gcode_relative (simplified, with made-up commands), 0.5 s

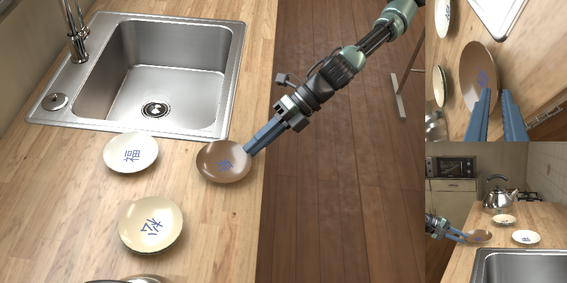R 325 166 27, 78 -15 -61, -60 12 -79, 13. Camera 749 597 704, -40 -54 -74, -80 59 0

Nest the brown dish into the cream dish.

G91 G1 X6.4 Y-0.7 Z-4.0 A0.0 B0.0 C0.0 S0.3
